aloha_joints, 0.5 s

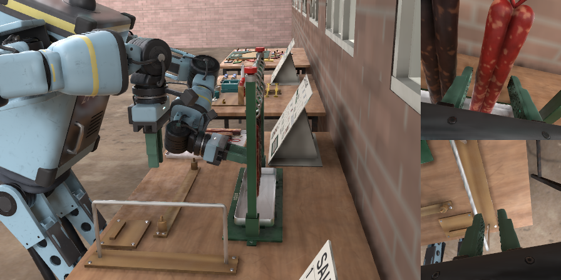R joints 124 78 -98 128 94 -91 49, 372 -356 272, 0 0 -100, 1 -100 0, 20. L joints 96 3 -115 97 -2 -94 115, 541 -38 169, 96 0 -26, 0 -100 0, 51. Torso joints 442. Base. Camera 633 -1212 576, -16 94 -29, 99 16 -4
[1.684, 0.050, -2.012, 1.689, -0.034, -1.647, 2.009, 0.46, 2.158, 1.358, -1.706, 2.228, 1.637, -1.589, 0.860, 0.18, 0.442, 0.000, 0.000, 0.000]

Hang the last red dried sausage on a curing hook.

[1.678, 0.090, -2.021, 1.856, -0.026, -1.763, 2.018, 0.43, 2.157, 1.356, -1.707, 2.228, 1.636, -1.588, 0.862, 0.18, 0.442, 0.000, 0.000, 0.000]
